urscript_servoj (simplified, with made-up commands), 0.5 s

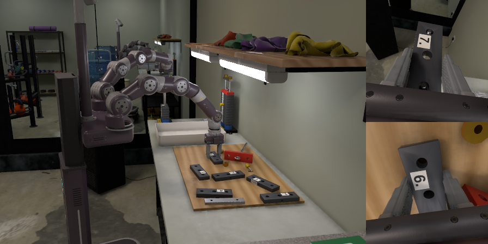R joints 0 58 26 53 0 44 102, 569 -191 27, -1 0 -100, 98 -21 -1, 50. L joints 25 44 13 44 121 -49 77, 600 604 390, 23 83 -51, 96 -28 -1, 50. Torso joints 784. Base. Camera -273 -1617 662, 40 88 -26, 91 -42 0
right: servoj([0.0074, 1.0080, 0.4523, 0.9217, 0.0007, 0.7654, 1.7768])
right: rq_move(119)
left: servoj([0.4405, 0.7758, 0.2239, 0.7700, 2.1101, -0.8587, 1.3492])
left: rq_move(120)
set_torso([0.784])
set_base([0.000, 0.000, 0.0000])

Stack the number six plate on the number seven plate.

right: servoj([0.0065, 0.8895, 0.4507, 0.9897, 0.0005, 0.8182, 1.7778])
right: rq_move(147)
left: servoj([0.4402, 0.7564, 0.2368, 0.7841, 2.0919, -0.8521, 1.3679])
left: rq_move(148)
set_base([0.000, 0.000, -0.0001])
